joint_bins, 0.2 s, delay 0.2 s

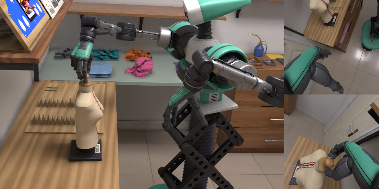R joints 100 16 -74 66 93 -72 -8, 584 40 372, 1 0 -100, 52 85 0, 36, tips 15 22 124, 23 72 126, 6 73 126, -10 41 66, -22 39 59. L joints 69 97 -42 98 109 -101 -44, 338 494 363, -23 27 -93, -60 72 36, 96, tips 15 12 123, 21 -106 124, 4 -106 125, -13 -107 122, -28 -104 102. Torso joints 287. Base. Camera 843 1387 910, -32 -85 -41, -94 33 6

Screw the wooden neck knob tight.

128 128 128 127 129 128 126 84 128 123 129 128 129 128 128 129 129 128 128 129 128 128 128 128 127 128 128 128 128 128 255 128 128 128 128 128 128 128 128 128 128 128 128 128 128 128 128 128 128 128
